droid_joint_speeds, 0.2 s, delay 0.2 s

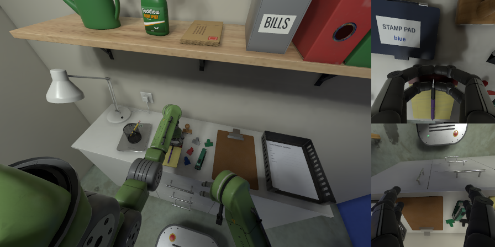R joints -40 -55 69 108 107 150 65, 305 -72 110, 23 -5 -97, 4 100 -4, 126, tips 18 -74 147, 18 74 147, -18 74 147, -18 -74 147. L joints 2 5 56 38 43 -124 135, 559 215 7, -3 1 -100, 6 -100 -1, 0, tips 19 8 130, 18 -5 130, -18 -8 131, -18 11 131. Torso joints 684. Camera 108 21 729, 65 17 -74, 26 -97 0

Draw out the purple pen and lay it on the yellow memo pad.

[0.00, 0.00, 0.00, 0.00, 0.00, 0.00, 0.00, 0.00, 0.000, 0.000, 0.000, 0.000, 0.000, 0.000, 0.000, 0.000, 0.000, 0.000, 0.000, 0.000, 0.00, 0.00, 0.03, -0.01, 0.02, -0.03, 0.02, 0.81, 0.000, 0.060, 0.007, 0.000, -0.075, 0.007, 0.000, -0.069, 0.007, 0.000, 0.061, 0.007, 0.000]
